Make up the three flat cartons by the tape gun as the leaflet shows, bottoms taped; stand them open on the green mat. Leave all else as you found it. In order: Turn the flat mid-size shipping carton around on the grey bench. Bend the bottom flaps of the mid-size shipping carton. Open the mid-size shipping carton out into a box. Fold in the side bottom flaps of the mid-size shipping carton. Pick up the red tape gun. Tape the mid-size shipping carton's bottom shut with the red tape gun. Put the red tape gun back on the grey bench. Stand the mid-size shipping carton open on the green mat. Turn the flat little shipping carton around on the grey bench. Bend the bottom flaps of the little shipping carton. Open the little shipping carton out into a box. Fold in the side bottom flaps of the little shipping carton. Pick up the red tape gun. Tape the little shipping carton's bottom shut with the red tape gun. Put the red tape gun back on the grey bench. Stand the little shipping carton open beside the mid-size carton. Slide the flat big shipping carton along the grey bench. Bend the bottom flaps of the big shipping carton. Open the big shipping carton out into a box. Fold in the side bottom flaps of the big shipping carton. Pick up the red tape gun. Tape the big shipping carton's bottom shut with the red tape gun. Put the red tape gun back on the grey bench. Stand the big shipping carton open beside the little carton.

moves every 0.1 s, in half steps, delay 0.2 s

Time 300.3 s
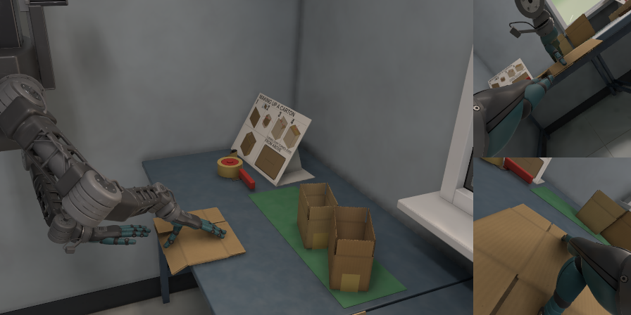C524 R461712556500600500595500533096t515469613i525646594m502661592r480647594e418622468 L405728562543589515416545471030t555396575i527356597m505346602r482355597e318665620

Ri503496506m500492511r503494508 L527498511
Ri503496505r503491510 L523496510
Rt497516508i502493508m498492510r502495506 L523496510
Rt494516508i502497503m497490512r501498502 L523494508e519500508
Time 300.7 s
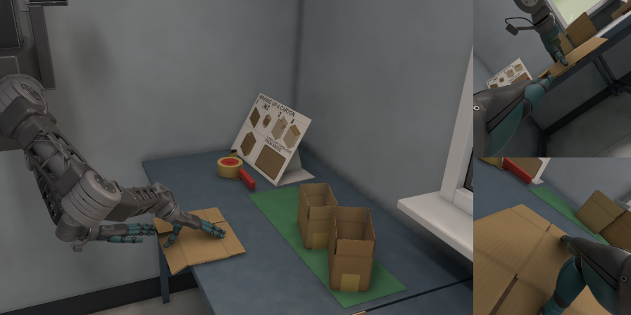C524 R462712555500600501595500532096t515469613i527645595m505659595r483647595e418622468 L411727564543589515416545471030t555396575i527356597m505346602r482355597e321665621

Rt493516508i502504495m497489512r500499501 L523492508m500499499e525500513
R491528493 L521490510e525500515
R497524494495500506500i499504495m500493509r499497503 L521490510e522500516
R505516494495500508500i498503495m502489512 L521492510500502500500m499498498e521500514
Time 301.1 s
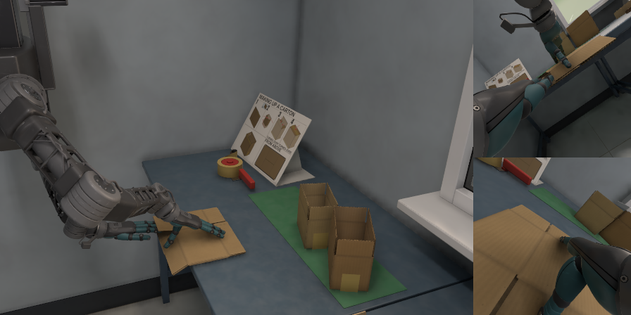C524 R461712556501600501595499532096t514470614i528646594m504658596r482647595e417622468 L417726566543589515416545471029t555396575i527356597m505347603r482355597e325665622

R516510500497500508500t493515506i498500500m503490512r500495506 L523492510r500499499
R522506502497500510500t491515506i500499501m504490512r501492509 L525492513500502498500m499497496
R524504504t491516506m504489512r502490510 L523494512m499498497r500499498
R525506509497500510500m505489512r502491509 L526496517500502500500m500499498
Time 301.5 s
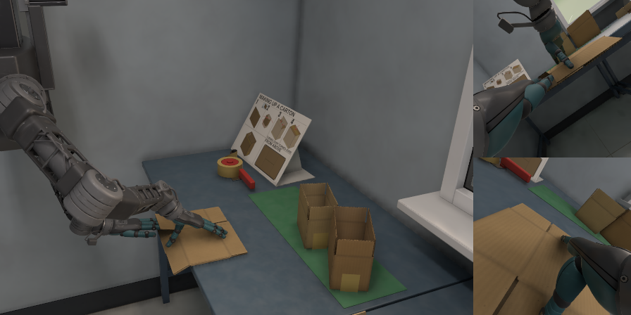C524 R463711556498600500595502531096t511470614i527647593m503658596r481646596e419622469 L421724567543589515415545472029t555396575i527356597m504347603r482355597e329665625

R525508509497500510500 L526496517m500498496
R521510508 L524498517500502500500r500498498
R516510506499498508500 L521498514500504502500m499498495r500499498
R512510505499498508500e513494513 L514498516500508504500r499499498
